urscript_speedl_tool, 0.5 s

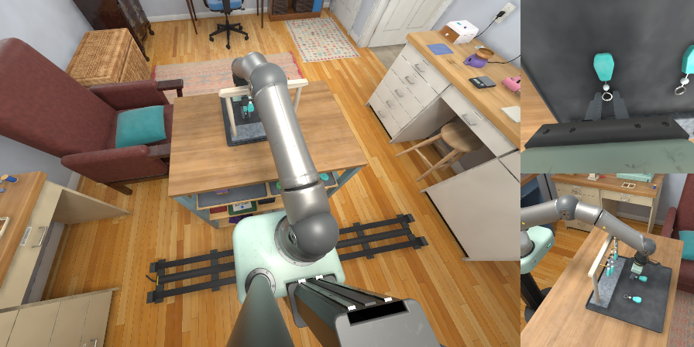R -73 668 676, 4 98 -19, 98 0 20, 20. Camera 688, 0 89 45, 100 0 0

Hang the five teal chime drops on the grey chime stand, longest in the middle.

speedl(in_tool([-0.010, 0.001, -0.151, 0.00, 0.00, 0.00]), a=5)
rq_move(213)
